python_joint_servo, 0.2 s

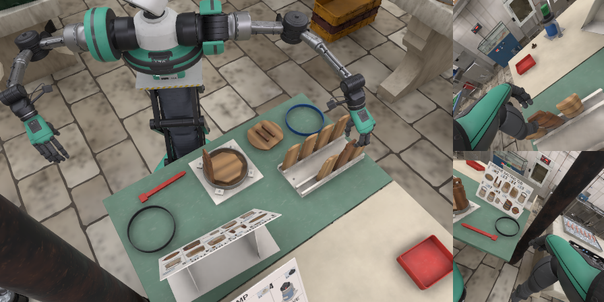R joints -47 73 57 119 99 -67 -9, 371 -369 300, -7 15 -99, 91 42 0, 96, tips 15 -12 123, 21 106 124, 4 106 125, -13 107 122, -28 104 102. L joints 128 99 -128 74 81 -53 8, 390 699 237, -4 -1 -100, -88 -47 4, 35, tips 15 -22 125, 23 -72 125, 6 -72 125, -10 -40 66, -21 -39 59. Torso joints 405. Base. Camera 1087 218 1287, -54 0 -84, 6 100 -3
right.servo_j([-0.826, 1.269, 0.986, 2.071, 1.724, -1.164, -0.162])
right.gripper.move(0.096)
right.move_thumb(0.015, -0.012, 0.123)
right.move_index(0.021, 0.106, 0.124)
right.move_middle(0.004, 0.106, 0.125)
right.move_ring(-0.013, 0.107, 0.122)
right.move_little(-0.028, 0.104, 0.102)
left.servo_j([2.234, 1.720, -2.236, 1.298, 1.406, -0.933, 0.131])
left.gripper.move(0.035)
left.move_thumb(0.015, -0.022, 0.125)
left.move_index(0.023, -0.072, 0.125)
left.move_middle(0.006, -0.072, 0.125)
left.move_ring(-0.010, -0.040, 0.066)
left.move_little(-0.021, -0.039, 0.059)
torso.move(0.405)
base.move(0.000, 0.000, 0.000)

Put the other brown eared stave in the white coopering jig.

right.servo_j([-0.825, 1.269, 0.988, 2.072, 1.724, -1.166, -0.161])
left.servo_j([2.121, 1.721, -2.183, 1.305, 1.414, -0.873, 0.161])
left.gripper.move(0.026)
left.move_thumb(0.015, -0.028, 0.125)
left.move_index(0.023, -0.068, 0.125)
left.move_middle(0.006, -0.067, 0.125)
left.move_ring(-0.010, -0.041, 0.065)
